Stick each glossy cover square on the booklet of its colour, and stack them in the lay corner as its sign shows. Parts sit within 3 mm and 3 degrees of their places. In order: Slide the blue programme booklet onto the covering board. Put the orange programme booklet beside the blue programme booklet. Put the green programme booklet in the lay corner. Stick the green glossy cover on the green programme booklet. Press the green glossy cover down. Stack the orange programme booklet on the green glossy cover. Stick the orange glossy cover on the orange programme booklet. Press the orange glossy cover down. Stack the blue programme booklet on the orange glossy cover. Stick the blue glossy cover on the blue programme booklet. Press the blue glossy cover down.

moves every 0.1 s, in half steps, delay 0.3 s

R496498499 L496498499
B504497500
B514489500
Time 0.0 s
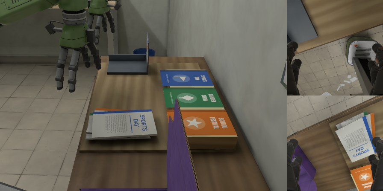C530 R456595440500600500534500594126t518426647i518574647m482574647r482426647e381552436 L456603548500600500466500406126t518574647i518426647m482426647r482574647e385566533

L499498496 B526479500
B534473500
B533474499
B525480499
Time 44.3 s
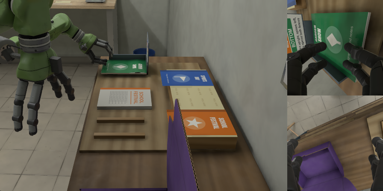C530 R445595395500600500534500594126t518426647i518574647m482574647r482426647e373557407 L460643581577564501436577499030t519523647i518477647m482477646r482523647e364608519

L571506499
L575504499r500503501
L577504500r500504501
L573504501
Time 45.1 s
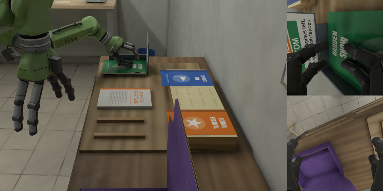C530 R445595395500600500534500594126t518426647i518574647m482574647r482426647e373557407 L490646582576565501435576499029t519522646i518477647m482477646r482520646e382605530

L498504498r500506502
hold
Lt500503500i500497500m500497500r500508501
L492498497t500509500i500492500m500491500r500515500
L489490494500500500500t500514500i500487500m500486500r500523499
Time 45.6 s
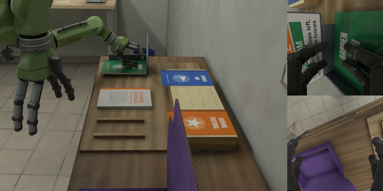C530 R445595395500600500534500594126t518426647i518574647m482574647r482426647e373557407 L494646582576565502435576499030t519523647i518477647m482477646r482523647e386603532

L480476487502504502500t500517500i500483500m500483500r500530498
L473466480503512505500t500520500i500481500m500482500r500534496
L472458469509520509500t500520500i500481500m500481500r500534495
L475456462512528512500t500518500i500481500m500481500r500533493
L479456454516534517500t500517500i500481500m500481500r500512500
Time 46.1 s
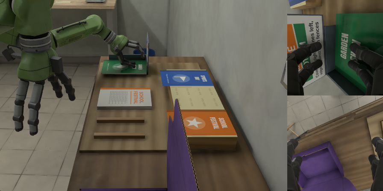C530 R445595395500600500534500594126t518426647i518574647m482574647r482426647e373557407 L493643581576565501435576500054t519536647i518466647m482465647r482538647e385603531

L479460452517540519500t500514500i500481499m500481499r500503503
L481462451517540519500t500517498i500482498m500481498r500501504
L482466449517540519500t500517495i500482495m500482495r500508499
L484474445517540519500t500515494i500482492m500482492r500513494
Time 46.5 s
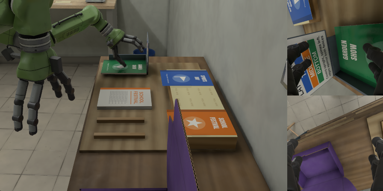C530 R445595395500600500534500594126t518426647i518574647m482574647r482426647e373557407 L488636573569572494430569519101t519559647i518442647m482443647r482575641e384601530

L489482442517540519500t500513493i500485492m500486492r500512493
L493492440517540521500t500509494r500508494
L496500437517540521500t500507496
L498504435517540519500t500502498
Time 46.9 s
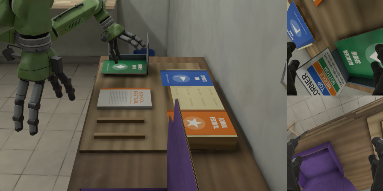C530 R445595395500600500534500594126t518426647i518574647m482574647r482426647e373557407 L484630563556581486431556546126t519580643i518420643m482420643r482581643e387597529

L498504435517540519500
L498504437517538519500
L498504435515538519500
L498506435515538519500
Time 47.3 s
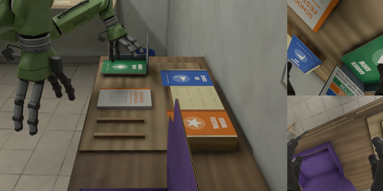C530 R445595395500600500534500594126t518426647i518574647m482574647r482426647e373557407 L483630550540590483441539571126t519590637i518411638m482411637r482588637e391594526

L498504435517540519500
L498506435517538519500
L498506435517538519500
L498508435515536519500
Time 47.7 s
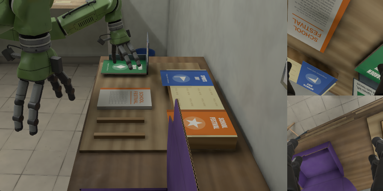C530 R445595395500600500534500594126t518426647i518574647m482574647r482426647e373557407 L482631537523596486460523589126t519589637i518411638m482411637r482589637e397591522

L497512439516534517500
L496524447512526512500
L496534457507516507500
L497540467503508505500
